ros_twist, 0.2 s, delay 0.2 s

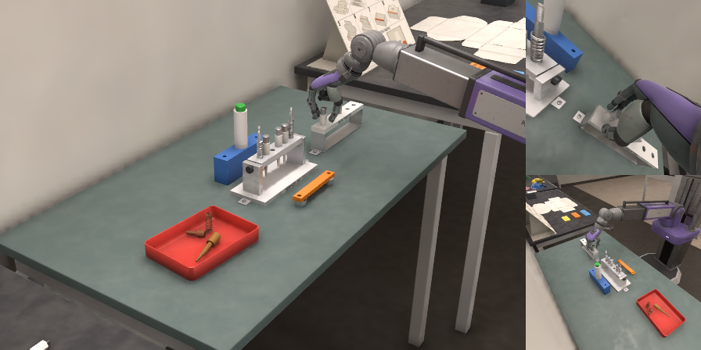R 791 15 96, 0 -5 -100, 99 11 0, 27, tips 14 26 122, 24 69 123, 7 69 123, -9 31 79, -18 32 70. Base. Camera -222 1408 824, 58 -67 -47, -75 -66 0

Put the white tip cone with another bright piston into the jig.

twist: {linear: {x: 0.000, y: 0.000, z: 0.000}, angular: {x: 0.00, y: 0.00, z: 0.00}}
gripper: {position: 0.015}
thumb: {thumb_x: 0.001, thumb_y: 0.014, thumb_z: 0.000}
index: {index_x: 0.000, index_y: -0.010, index_z: 0.000}
middle: {middle_x: 0.000, middle_y: -0.015, middle_z: 0.000}
ring: {ring_x: 0.000, ring_y: 0.000, ring_z: 0.000}
little: {little_x: 0.000, little_y: 0.000, little_z: 0.000}
cmd_vel: {linear: {x: 0.000, y: 0.000}, angular: {z: 0.00}}
